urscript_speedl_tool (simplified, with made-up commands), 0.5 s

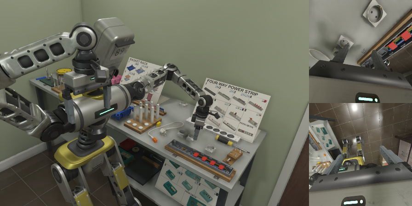R -166 322 569, 0 100 0, -64 0 -77, 110. L 271 712 1056, -9 100 3, -25 0 -97, 68. Base. Camera 793, 2 45 89, 100 -5 0

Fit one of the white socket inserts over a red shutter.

right: speedl(in_tool([0.000, 0.000, 0.000, 0.00, 0.00, 0.00]), a=5)
right: rq_move(0)
left: speedl(in_tool([-0.141, -0.140, 0.035, 0.05, 0.17, 0.73]), a=5)
left: rq_move(97)
set_base([0.000, 0.000, 0.000])
